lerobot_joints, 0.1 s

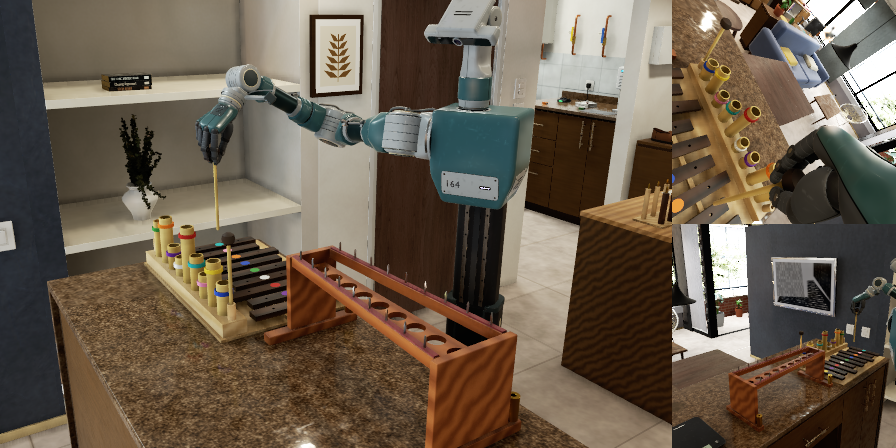R joints 104 125 -74 102 98 -79 -28, 247 -607 295, 6 -15 -99, 100 3 6, 1, tips 16 37 124, 23 53 125, 7 54 125, -10 41 60, -22 41 54. Torso joints 882. Base. Camera 1519 431 663, -83 -45 -32, -48 88 1
{"j1.pos": 104.1, "j2.pos": 125.0, "j3.pos": -73.9, "j4.pos": 102.3, "j5.pos": 97.8, "j6.pos": -78.8, "j7.pos": -27.6, "grip.pos": 1, "thumb_x.pos": 15.7, "thumb_y.pos": 37.4, "thumb_z.pos": 123.6, "index_x.pos": 23.2, "index_y.pos": 53.2, "index_z.pos": 125.0, "middle_x.pos": 6.5, "middle_y.pos": 53.8, "middle_z.pos": 124.9, "ring_x.pos": -9.6, "ring_y.pos": 41.1, "ring_z.pos": 59.9, "little_x.pos": -21.5, "little_y.pos": 40.6, "little_z.pos": 54.4, "t1.pos": 881.6, "forward.pos": 0.0, "left.pos": 0.0, "turn_left.pos": 0.0}

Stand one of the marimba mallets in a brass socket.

{"j1.pos": 106.1, "j2.pos": 125.1, "j3.pos": -74.5, "j4.pos": 108.5, "j5.pos": 103.7, "j6.pos": -81.5, "j7.pos": -31.3, "grip.pos": 0, "thumb_x.pos": 15.6, "thumb_y.pos": 40.6, "thumb_z.pos": 122.9, "index_x.pos": 22.9, "index_y.pos": 51.9, "index_z.pos": 124.5, "middle_x.pos": 6.4, "middle_y.pos": 52.3, "middle_z.pos": 124.2, "ring_x.pos": -9.7, "ring_y.pos": 40.4, "ring_z.pos": 60.6, "little_x.pos": -21.2, "little_y.pos": 40.1, "little_z.pos": 54.7, "t1.pos": 881.2, "forward.pos": 0.0, "left.pos": 0.0, "turn_left.pos": 0.0}
